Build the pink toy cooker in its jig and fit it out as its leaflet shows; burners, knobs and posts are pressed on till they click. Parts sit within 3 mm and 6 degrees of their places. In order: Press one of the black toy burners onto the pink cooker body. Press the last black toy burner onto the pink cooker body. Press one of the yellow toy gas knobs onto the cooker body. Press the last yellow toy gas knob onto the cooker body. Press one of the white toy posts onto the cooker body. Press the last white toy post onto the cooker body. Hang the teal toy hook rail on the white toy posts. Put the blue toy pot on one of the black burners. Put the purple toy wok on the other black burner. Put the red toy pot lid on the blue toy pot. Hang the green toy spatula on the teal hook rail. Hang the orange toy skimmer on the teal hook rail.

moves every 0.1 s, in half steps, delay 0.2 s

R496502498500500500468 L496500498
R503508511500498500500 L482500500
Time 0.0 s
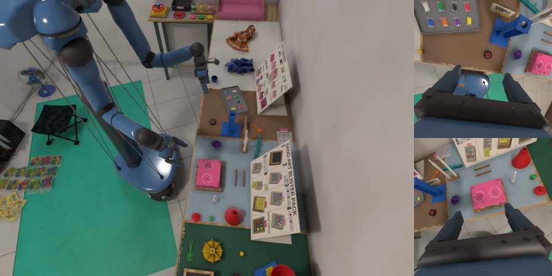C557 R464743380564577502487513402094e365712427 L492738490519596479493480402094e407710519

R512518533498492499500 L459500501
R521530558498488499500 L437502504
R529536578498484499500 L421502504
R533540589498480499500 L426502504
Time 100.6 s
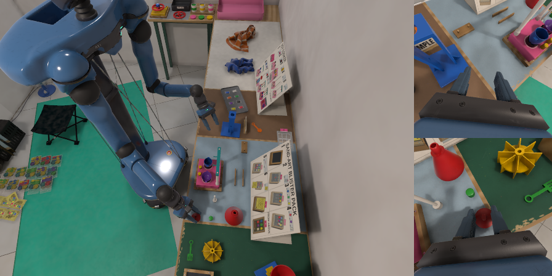C557 R479791317559577474459500409036e387745388 L501772443539577449421500439054e407747506

hold
hold
R498502499
hold
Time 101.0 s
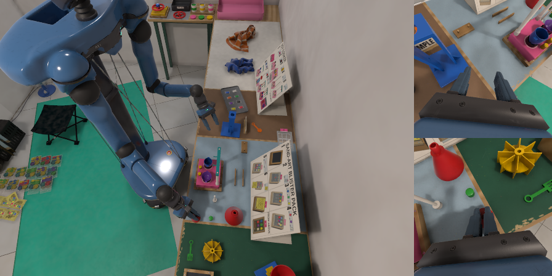C557 R479791317559577474459500409011e387745388 L501772443539577449421500439054e407747506

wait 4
R497504496
hold
hold
hold
R498480499500498500500
R498456504500496500500
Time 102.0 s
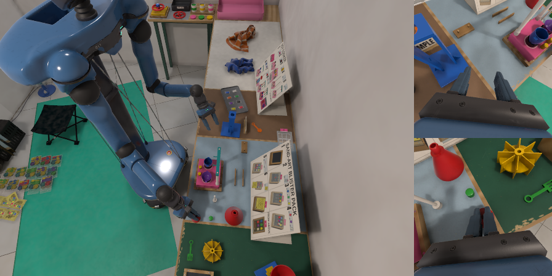C557 R479791317559576474459500409010e387745388 L501772443539577449421500439054e407747506

R502444526500492500500
R511446553501488503500
R516448574501484503500
R518450586502478501500
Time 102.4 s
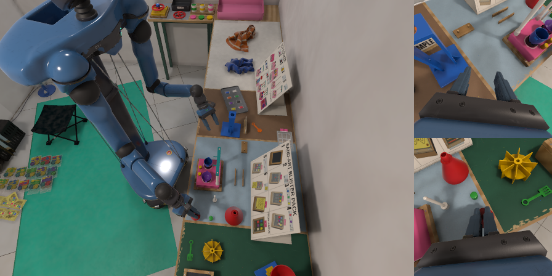C557 R480780323559577477465499406011e386745390 L501772443539577449421500439054e407747506

R517452592502474501500
R518454595502474501500
R522460597502476501500
R522468601502476501500
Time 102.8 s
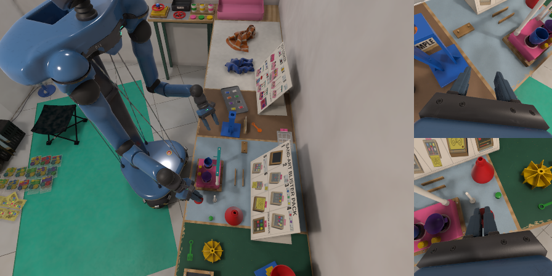C557 R484770340561578486479499402011e385746394 L501772443539577449421500439054e407747506

R521478603501474498500
R520488605501474498500
R522498606501474498500
R521504603502476496500
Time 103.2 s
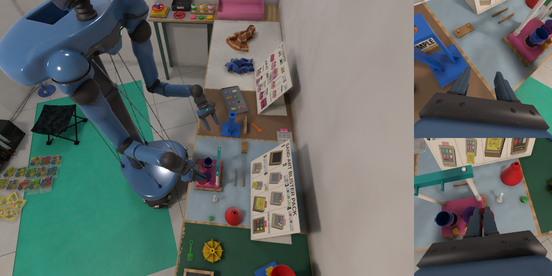C557 R489763363563578497497499400011e384746398 L501772443539577449421500439054e407747506

R517504588502480496500
R512506567501484498500
R506514541503490499500
R501520516503494499500
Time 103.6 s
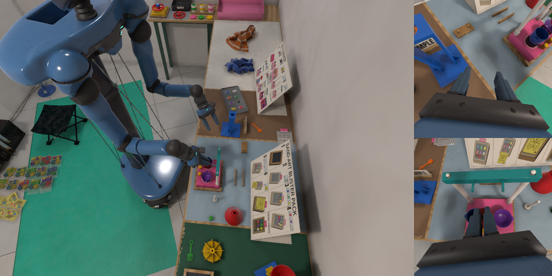C557 R494764385563577509515499401010e384746400 L501772443539577449421500439054e407747506

R499514502
hold
hold
hold
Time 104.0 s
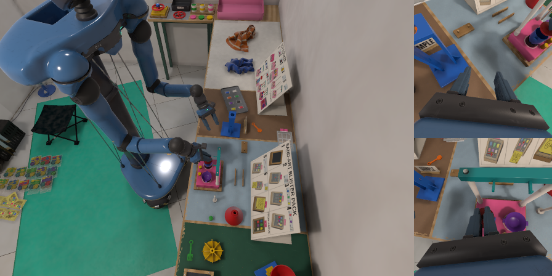C557 R495766388563577511517500401010e383746400 L501772443539577449421500439054e407747506

R496508498
R496516498
R496518498
R496514498
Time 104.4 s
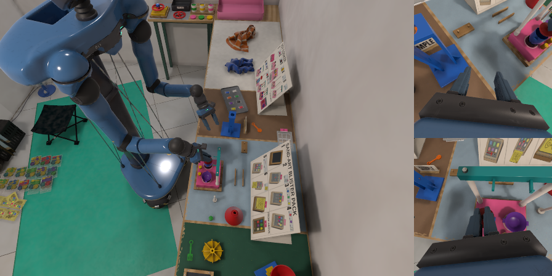C557 R495768388563577511517500401010e383747401 L501772443539577449421500439054e407747506

R496512498
R498512499
hold
R496506498
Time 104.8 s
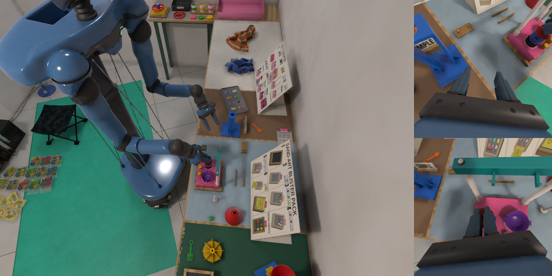C557 R495770388563577511517500401010e382747401 L501772443539577449421500439054e407747506

R496504498500500500500
hold
R496504498500500500510
R496504498500500500509
hold
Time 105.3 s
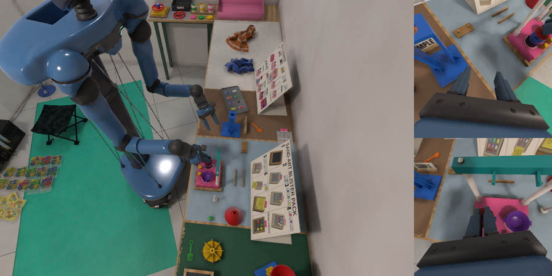C557 R495770388564576511517500401010e381747401 L501772443539577449421500439054e407747506

hold
hold
R499504497
R499500497
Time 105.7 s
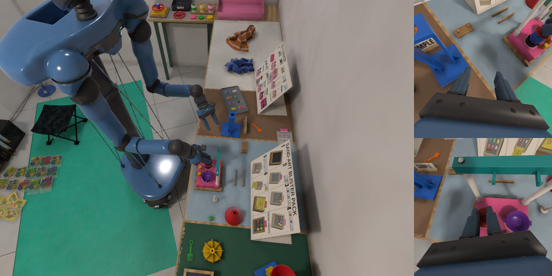C557 R495770388564576511517500401020e381747401 L501772443539577449421500439054e407747506

R497480496497500501500
R496458491492498503511
R491458461482492504500
R484472426471488508500
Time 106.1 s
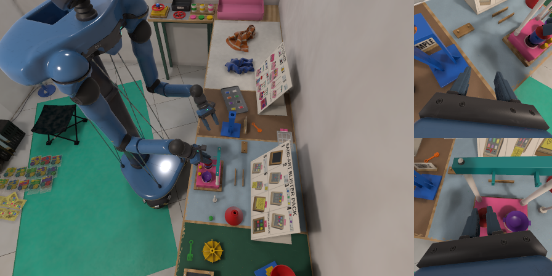C557 R495767387563577509517498402019e383746401 L501772443539577449421500439054e407747506

R479484401462482512500
R477490389455478517500
R475492383451476520500
R475494383452476523500
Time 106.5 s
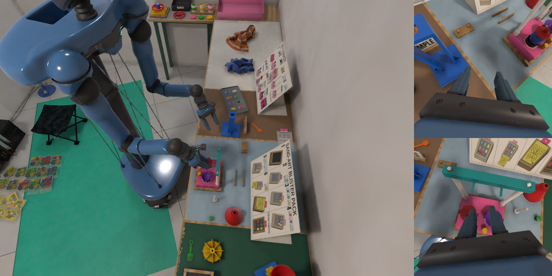C557 R491761371557582497529477407030e389745397 L501772443539577449421500439054e407747506

R473500382454476523500
R473504382455476526500
R472510384457476530500
R474516385458474532500
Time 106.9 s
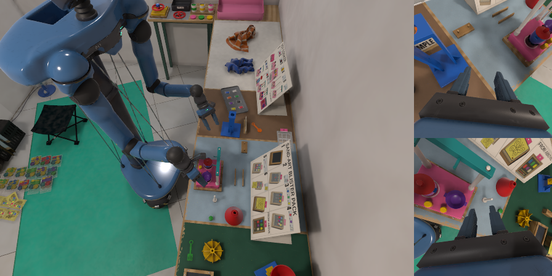C557 R485760342543587474554453430030e395743391 L501772443539577449421500439054e407747506

R474524385459474535500
R473528387461476536500
R474532390465476538500
R475536392466476539500
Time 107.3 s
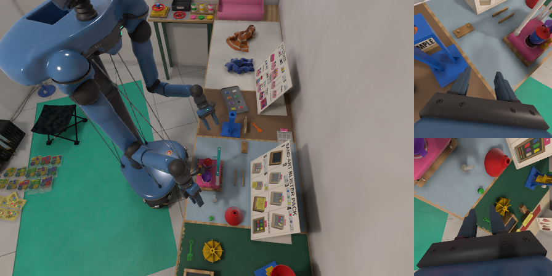C557 R480765317527585456577453457030e400741385 L501772443539577449421500439054e407747506

R475540392467476542500
R476542395470476545500
R480548404472478544500
R483554417476482542500
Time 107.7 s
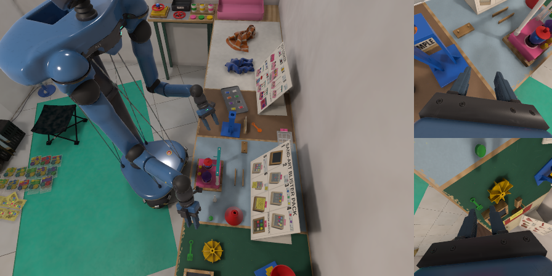C557 R475772297512580442593471479030e405737377 L501772443539577449421500439054e407747506

R487550442482486534500
R493538465488490523500
R497522485494494511500
hold
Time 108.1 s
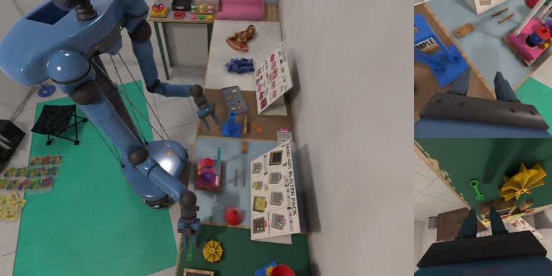C557 R472782281498572431600497494030e411732371 L501772443539577449421500439054e407747506

hold
R498504499500500500500
hold
hold
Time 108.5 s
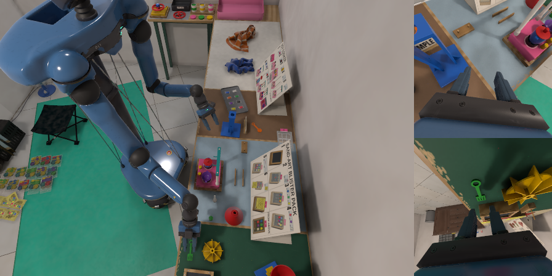C557 R472783280497571430600500495030e411731371 L501772443539577449421500439054e407747506

R497516501
R495530502500502500500
R496536500
R498534499
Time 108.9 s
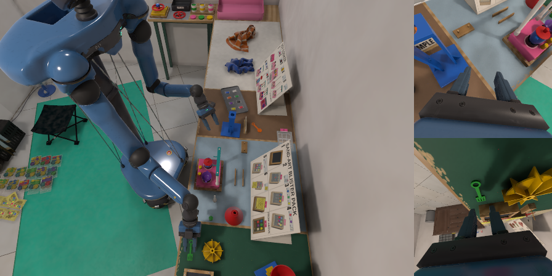C557 R471787280496571430600500495030e412731370 L501772443539577449421500439054e407747506

R498530499
R498524499
R497516501
hold
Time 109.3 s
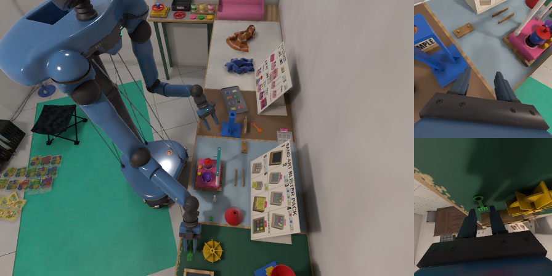C557 R472792280496571429600500494030e413729369 L501772443539577449421500439054e407747506

hold
R496502498500500500470
hold
hold
hold
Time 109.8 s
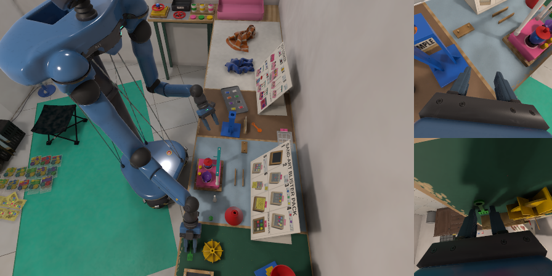C557 R471793280496571429600500494030e413729369 L501772443539577449421500439054e407747506

hold
hold
hold
hold
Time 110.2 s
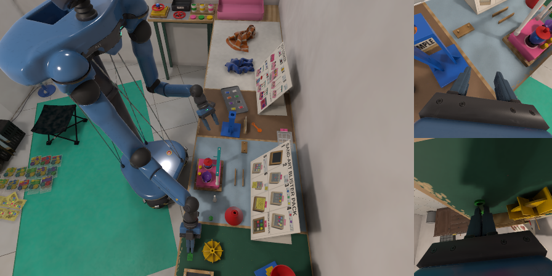C557 R471793280496571429600500494007e413729369 L501772443539577449421500439054e407747506

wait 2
R498476499500502496500
R500452504503504490500
R503448529507508479500
R508452554510514467500
R513456574514520455500
